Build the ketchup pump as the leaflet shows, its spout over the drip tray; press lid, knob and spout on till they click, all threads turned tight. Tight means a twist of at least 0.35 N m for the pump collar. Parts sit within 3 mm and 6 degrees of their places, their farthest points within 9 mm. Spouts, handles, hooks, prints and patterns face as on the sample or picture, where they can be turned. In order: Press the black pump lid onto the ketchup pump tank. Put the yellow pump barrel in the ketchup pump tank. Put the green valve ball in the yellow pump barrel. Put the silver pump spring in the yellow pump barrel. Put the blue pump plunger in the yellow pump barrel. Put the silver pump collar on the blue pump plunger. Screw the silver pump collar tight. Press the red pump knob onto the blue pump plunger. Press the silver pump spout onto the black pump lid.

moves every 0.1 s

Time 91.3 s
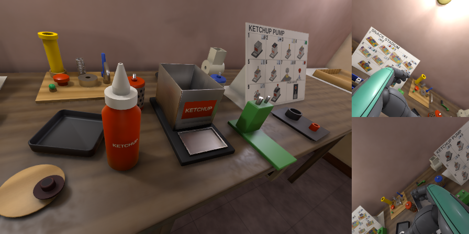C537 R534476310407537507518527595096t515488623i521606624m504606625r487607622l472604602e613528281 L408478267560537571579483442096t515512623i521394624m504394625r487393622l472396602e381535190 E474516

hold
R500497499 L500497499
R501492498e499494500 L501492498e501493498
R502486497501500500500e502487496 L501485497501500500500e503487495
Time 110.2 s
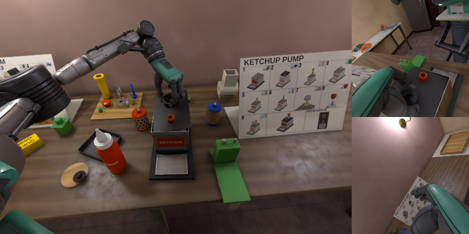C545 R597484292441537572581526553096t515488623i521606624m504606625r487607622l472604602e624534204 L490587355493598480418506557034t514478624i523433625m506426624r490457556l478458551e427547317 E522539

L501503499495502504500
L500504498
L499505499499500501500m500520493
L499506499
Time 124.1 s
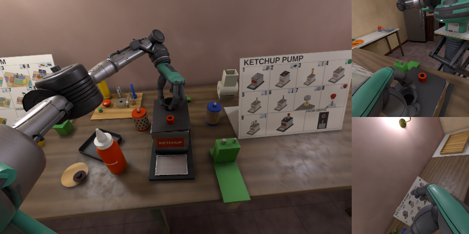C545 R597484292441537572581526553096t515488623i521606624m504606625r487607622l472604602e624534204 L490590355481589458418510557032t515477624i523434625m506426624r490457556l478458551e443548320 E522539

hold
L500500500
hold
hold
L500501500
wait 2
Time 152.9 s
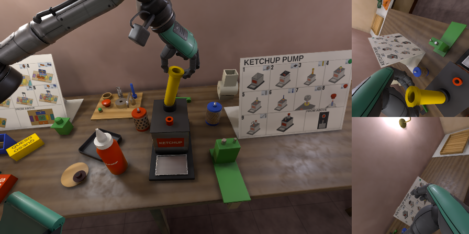C545 R597484292441537572581526553096t515488623i521606624m504606625r487607622l472604602e624534204 L499559355479591537403476504040t515482624i524427625m506427625r490457556l478458551e411533311 E522539

L500504501
L498503500499500498500
L496503500499500496500
L495502501499500496500
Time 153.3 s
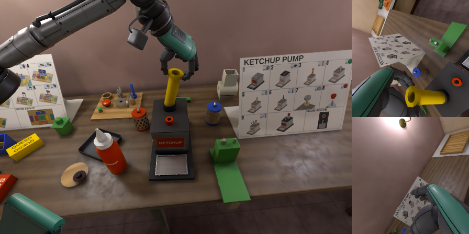C545 R597484292441537572581526553096t515488623i521606624m504606625r487607622l472604602e624534204 L498561355482591536402479504040t515482624i524427625m506427625r490457556l478458551e409534310 E522539

L494502501499500496500
L494502501499499495500e488499492
L494502502499499494500
L494502502499500494500
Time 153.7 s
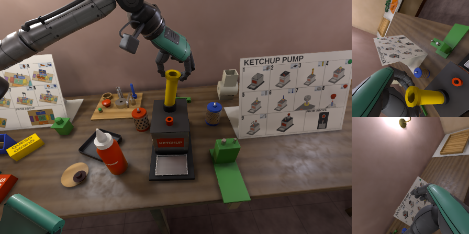C545 R597484292441537572581526553096t515488623i521606624m504606625r487607622l472604602e624534204 L496562356488593535401486503040t515482624i524427625m506427625r490457556l478458551e405534307 E522539

L494502501499500495500
L494503501499499495500
L495503501498499494500
L495503502499500494500
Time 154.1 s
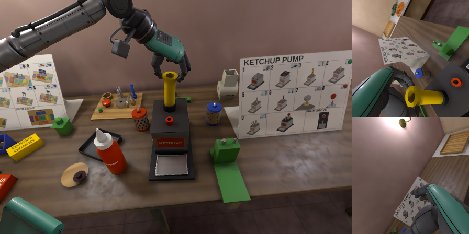C545 R597484292441537572581526553096t515488623i521606624m504606625r487607622l472604602e624534204 L494563356495594533400494502040t515482624i524427625m506427625r490457556l478458551e401536304 E522539

L496503501499500496500
L497504500499500497500
L499505500
L500505500
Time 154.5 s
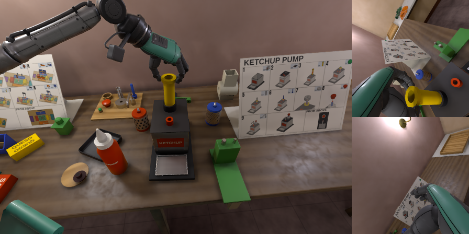C545 R597484292441537572581526553096t515488623i521606624m504606625r487607622l472604602e624534204 L493565356500595531400499503040t515482624i524427625m506427625r490457556l478458551e399537302 E522539

hold
hold
hold
hold
L499505500500500499500
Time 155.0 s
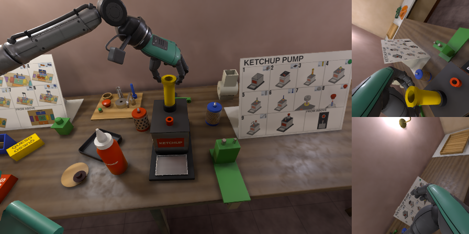C545 R597484292441537572581526553096t515488623i521606624m504606625r487607622l472604602e624534204 L493566356500595531400499503040t514482624i524427625m506427625r490457556l478458551e399537302 E522539

L497512500
L496521500500500499500
L497528499500500499500
L498532499
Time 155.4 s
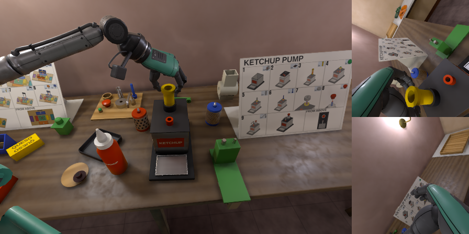C545 R597484292441537572581526553096t515488623i521606624m504606625r487607622l472604602e624534204 L491576356501595531400500503040t515482624i524427625m506427625r490457556l478458551e397539300 E522539

L499532500
L500525500
L500517500
L500510500
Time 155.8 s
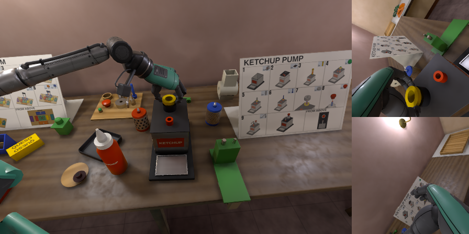C545 R597484292441537572581526553096t515488623i521606624m504606625r487607622l472604602e624534204 L491586356501595531400500503040t515482624i524427625m506427625r490457556l478458551e396541299 E522539

L500506500
hold
hold
L499501500
hold
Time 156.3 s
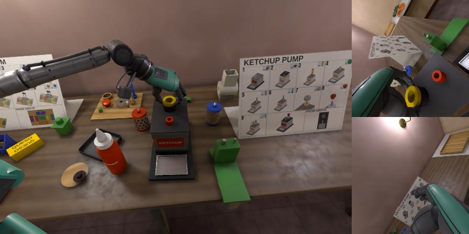C545 R597484292441537572581526553096t515488623i521606624m504606625r487607622l472604602e624534204 L491587356502595531400501503040t515482624i523427625m506427625r490457556l478458551e396542300 E522539

hold
L499500500t501490498i500506499m499505499
L499499500t500496500i500502500m500502500
Lt500501500i500499500m500499500
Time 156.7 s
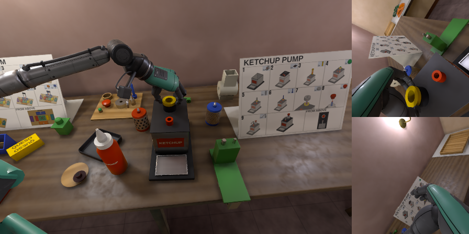C545 R597484292441537572581526553096t515488623i521606624m504606625r487607622l472604602e624534204 L491587356501595531400501503041t515482624i524426625m506426626r490457556l478458551e396542299 E522539

L500499500t500501500i500499500
L500498500t500502500i500498500m500498500
Lt500502500i500498500m500498500
Lt500505500i500494500m500494500r500501501l500501501
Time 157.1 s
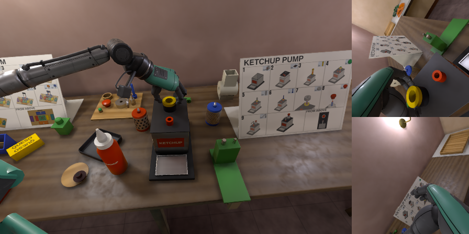C545 R597484292441537572581526553096t515488623i521606624m504606625r487607622l472604602e624534204 L491586356501595531400501503046t515485624i524424625m506423625r490457556l478458551e396542299 E522539

Lt500510500i500489500m500489500r500501502
Lt500510500i500489500m500489500r500502506l501502505
Lr500501504l501501503
Lt500503500l500501503
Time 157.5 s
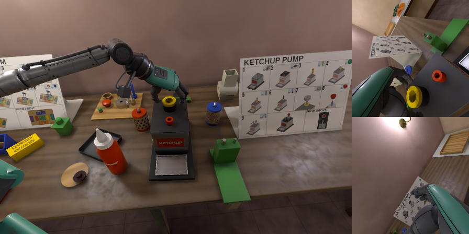C545 R597484292441537572581526553096t515488623i521606624m504606625r487607622l472604602e624534204 L491586356501595531400501503068t515495624i524412626m506412625r490459561l479460555e396542299 E522539

Lr500502503l500501504
Lr500502503e501504500
Lr500501503l501500504e502511500
Lt500499500r500500502e502516499
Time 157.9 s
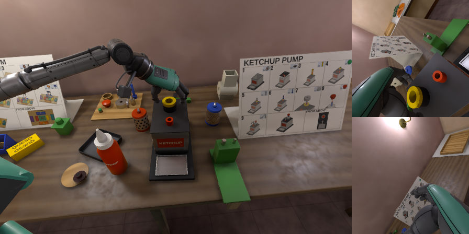C545 R597485292441537572581526553096t515488623i521606624m504606625r487607622l472604602e624534204 L491586356501595531400501503069t515495624i524412625m506412625r490461564l479461559e397544299 E522539

Le503519499
Lr500499501e504519499
Lr500499501e505520499
Le506521498
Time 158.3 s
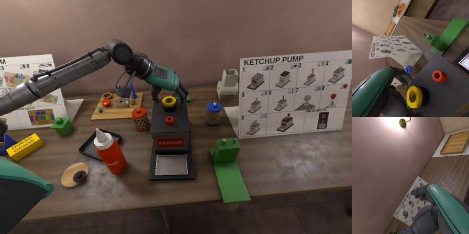C545 R597484292441537572581526553096t515488623i521606624m504606625r487607622l472604602e624534204 L492586356502595531400501503068t515495624i524412625m506412625r490460566l479461560e398552299 E522539

L499500499499500500500e508524498
Le509526497
Le512529497
L500500500e515530497
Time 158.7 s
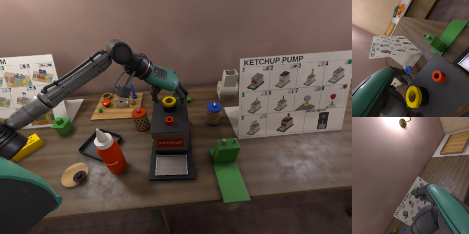C545 R597484292441537572581526553096t515488623i521606624m504606625r487607622l472604602e624534204 L491586356502595531400501503068t515495624i524412625m506412625r490460566l479461560e402563298 E522539

L500501500e518532496
Le515523497
hold
hold
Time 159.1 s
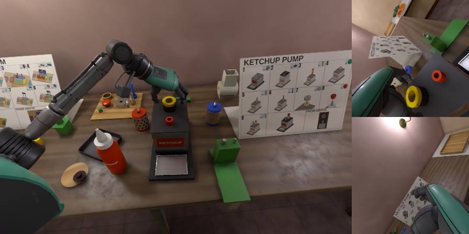C545 R597484292441537572581526553096t515488623i521606624m504606625r487607622l472604602e624534204 L491586356502595531400501503068t515495624i524412625m506412625r490460566l479461560e407572296 E522539

hold
L499493497t500495500i500505500m500505500
L497486496t500490500i500510500m500511500
L486482499501500500500t500489500i500512500m500512500
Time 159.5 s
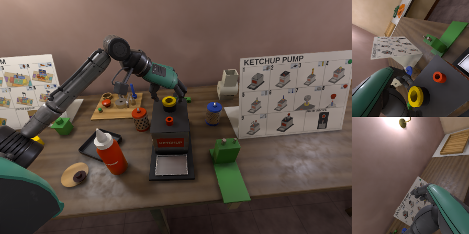C545 R597484292441537572581526553096t515488623i521606624m504606625r487607622l472604602e624534204 L490583355502595531400501503054t515488625i524419626m506419626r490460566l479461560e407571297 E522539

L473484504501500499500t500498500i500501500m500501500
L460493510501500499500t501493499i500503499m500503499r500500499l500500498
L453504514501501499500t500498500i500502500m500503500r500500501l500500499
L451511515501501499500t500496500i500504500m500504500
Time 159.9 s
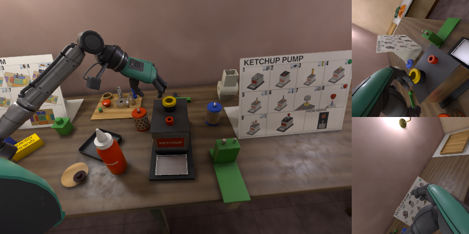C545 R597484292441537572581526553096t515488623i521606624m504606625r487607622l472604602e624534204 L473581360503594533400502504044t515483624i524423625m506424625r490460566l479461559e398566291 E522539

L452514515501501499500t500497500m500502500r499500500e483498480
L453515515502500499500t500499500r499500500l500500501
L453517515501500499500r500500499
L453517515501500500500r501500500
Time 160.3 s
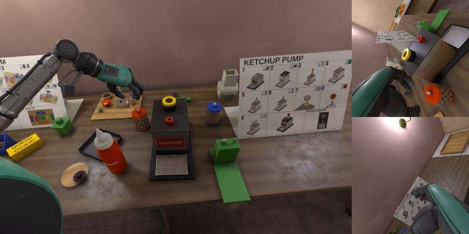C545 R597484292441537572581526553096t515488623i521606624m504606625r487607622l472604602e624534204 L453588367506594534400505504042t515481624i524425625m506425625r490460566l478461560e392566283 E522539

L453518515501501500500
L454518515501501500500
L454519515501500499500
L455519515
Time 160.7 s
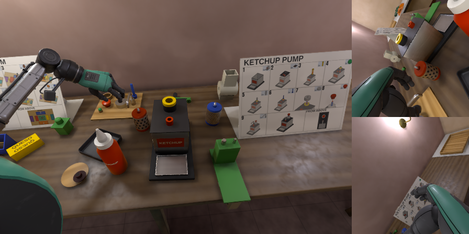C545 R597484292441537572581526553096t515488623i521606624m504606625r487607622l472604602e624534204 L433596374507593536400506505042t515481624i524425625m506425625r491460566l478461560e391568281 E522539

L455519515501500500500
L455519516502501500500
L456519516
L458520516501500500500
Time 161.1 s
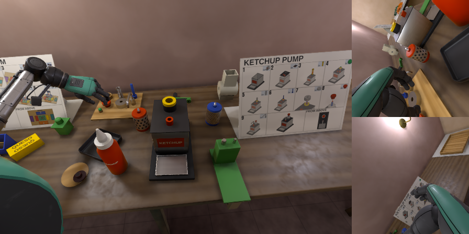C545 R597484292441537572581526553096t515488623i521606624m504606625r487607622l472604602e624534204 L414604381508592538400507506042t515481624i524425625m506425625r491460566l478461560e393567285 E522539

L462520515501500499500
L473517511
L485512508501500501500
L494506504501500501500
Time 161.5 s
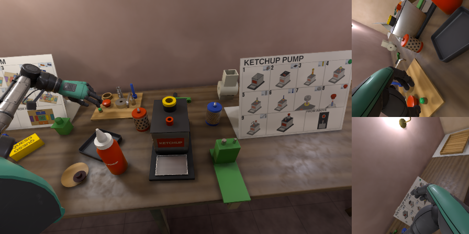C545 R597484292441537572581526553096t515488623i521606624m504606625r487607622l472604602e624534204 L404611385509592539401507507042t515481624i524425625m506425625r491460566l478461560e398565292 E522539

L498502501
hold
hold
L501505503t500497500i500503500m500502500
L502511506t500492500i500508500m500508500
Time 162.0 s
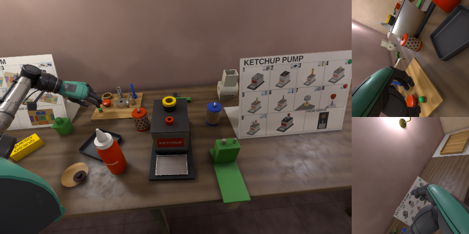C545 R597484292441537572581526553096t515488623i521606624m504606625r487607622l472604602e624534204 L404612386509592539400507506041t515481624i524425625m506425625r491460566l478461560e399565294 E522539

L502517509t500498500i500501500m500501500
L502519510t500494499i500503499m500503499r499500498l500500498
L503517508t500497500i500504500m500503500r499500500l501500500
L502514506i500504500
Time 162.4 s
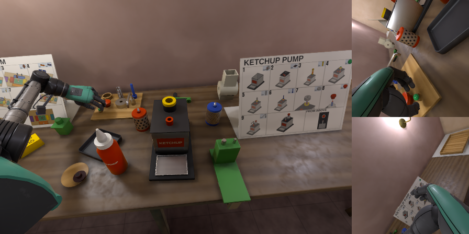C545 R597484292441537572581526553096t515488623i521606624m504606625r487607622l472604602e624534204 L404619389509592539400507506030t515475624i524430625m506430625r490460565l479461559e405564300 E522539

L501509504t500497501i500503501m500504501r500500501l500500501
L501505503t500499500m500501500
L500502501t500494499i500503499m500503499r500500499l500500499
Lt500498499i500502499m500501499r501500500l501500500
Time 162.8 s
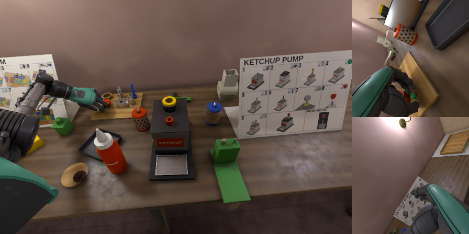C545 R597484292441537572581526553096t515488623i521606624m504606625r487607622l472604602e624534204 L405622391509592539400507506024t515472625i524433626m506433625r490460566l478461560e409562304 E522539

Lt500495499i500503499m500503499r500500499l501500499
Lt500501500i500499500m500499500r500500501l500500501
Li500500501m500500501
Lt499498501i500503501m500503501
L500499501
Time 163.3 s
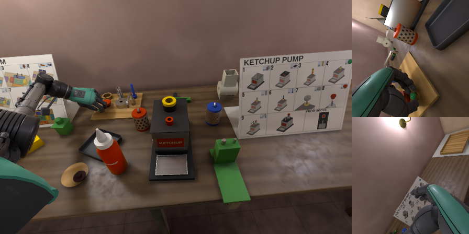C545 R597484292441537572581526553096t515488623i521606624m504606625r487607622l472604602e624534204 L405622391509592539400507506018t515469624i524437626m506436625r490460566l478461560e408562303 E522539

Li500506500m500505500
Lt500495500i500506500m500505500
Lt500495500i500506500m500505500
Lt500499500i500501500m500505500
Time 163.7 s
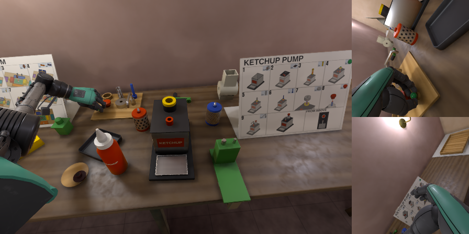C545 R597484292441537572581526553096t515488623i521606624m504606625r487607622l472604602e624534204 L405622391509592539400507506010t515466625i524441626m506442626r490460566l478461560e409561304 E522539

L500500500m500505500
L500500500t501494498i499505498m500502499r500500499l501500499
L500495500t501489497i499508498m500502498r500500497l501500497
L501489499t501491497i499506498m500501498
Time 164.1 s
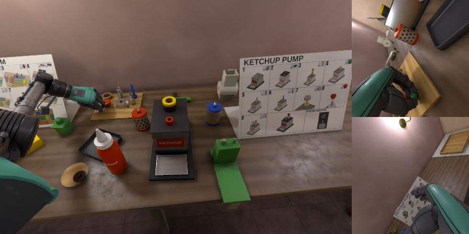C545 R597484292441537572581526553096t515488623i521606624m504606625r487607622l472604602e624534204 L405620391509592539400507506008t514465625i524442626m506442625r490460565l479461558e408562303 E522539

L509483495500500501500r500500497
L520479491t501492498m500503499r500500497l500500498
L532476486500499500500r500500497l500500498
L540473483t502491498i499506499r500500497l500500498e478509470
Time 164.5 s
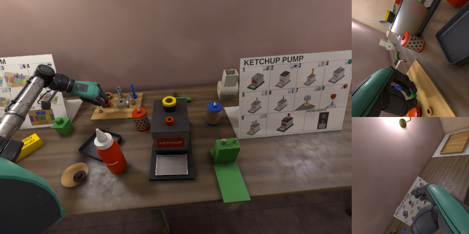C545 R597484292441537572581526553096t515488623i521606624m504606625r487607622l472604602e624534204 L415612386508592539400506505008t514465625i524442626m506442625r490460561l479461556e401568293 E522539

L545473482t502490497i499506498m500504498r500500497l501499498e482504475
L546474482l501499498e487502482
L546476483i498507498r500499498l500499498
L546476483r500499498l500500498
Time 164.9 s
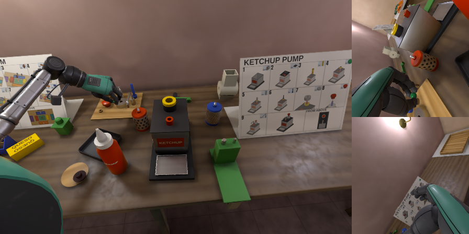C545 R597484292441537572581526553096t515488623i521606624m504606625r487607622l472604602e624534204 L435601378508592539400506505008t514465624i525442626m507443625r490460558l479460553e394569284 E522539

L546477482500500499500l500499498
L545477482
L545477482t502490497r499499499l500499499
L546477483
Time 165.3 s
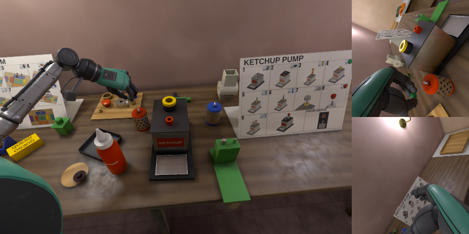C545 R597484292441537572581526553096t515488623i521606624m504606625r487607622l472604602e624534204 L454591370508592539400507505008t514465624i524442626m507443625r490459557l478459551e393569283 E522539

L546478483500499499500
L546478482r500498499
L547480481
L547482482
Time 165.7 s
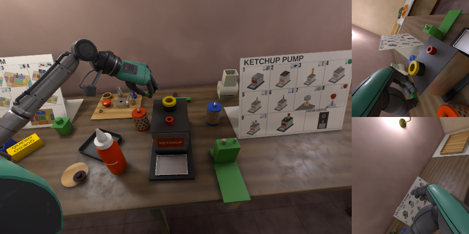C545 R597484292441537572581526553096t515488623i521606624m504606625r487607622l472604602e624534204 L474582362508592539400507504008t514465624i524442626m507443625r490457556l478458551e396569287 E522539

L547488482
L544493483
L532502487500499500500
L517508493
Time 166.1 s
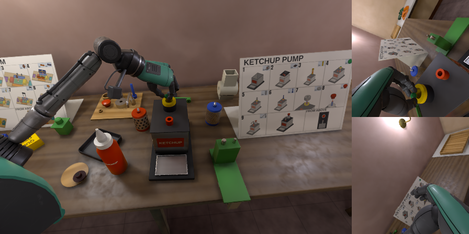C545 R597484292441537572581526553096t515488623i521606624m504606625r487607622l472604602e624534204 L490581356507592539400507503008t514465624i524442626m507443625r490457556l478458551e402571293 E522539

L506507497500500499500
hold
hold
hold
